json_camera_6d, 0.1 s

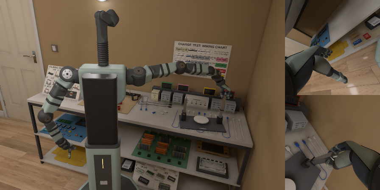R 616 18 1516, -5 92 39, 99 10 -10, 15, tips 12 25 104, 20 53 105, 5 54 105, -8 37 47. L -570 464 1613, -2 91 41, 4 41 -91, 81, tips 13 10 103, 18 -89 104, 3 -90 105, -11 -90 102. Base. Camera 1620, 3 -92 -40
{"right": {"position": [0.616, 0.018, 1.516], "rotation": [0.134, -0.385, 0.913, 0.990, 0.098, -0.104], "gripper": 0.015, "thumb": [0.012, 0.025, 0.104], "index": [0.020, 0.053, 0.105], "middle": [0.005, 0.054, 0.105], "ring": [-0.008, 0.037, 0.047]}, "left": {"position": [-0.570, 0.464, 1.613], "rotation": [0.999, -0.001, 0.045, 0.041, 0.413, -0.910], "gripper": 0.081, "thumb": [0.013, 0.010, 0.103], "index": [0.018, -0.089, 0.104], "middle": [0.003, -0.090, 0.105], "ring": [-0.011, -0.090, 0.102]}, "base": [0.000, 0.000, 0.000]}

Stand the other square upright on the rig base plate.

{"right": {"position": [0.616, 0.023, 1.517], "rotation": [0.135, -0.385, 0.913, 0.990, 0.098, -0.105], "gripper": 0.000, "thumb": [0.013, 0.038, 0.100], "index": [0.019, 0.047, 0.103], "middle": [0.005, 0.047, 0.102], "ring": [-0.008, 0.037, 0.047]}, "left": {"position": [-0.570, 0.464, 1.613], "rotation": [0.999, -0.002, 0.045, 0.041, 0.413, -0.910], "gripper": 0.081, "thumb": [0.013, 0.010, 0.103], "index": [0.018, -0.089, 0.104], "middle": [0.003, -0.089, 0.105], "ring": [-0.011, -0.090, 0.102]}, "base": [0.000, 0.000, 0.000]}
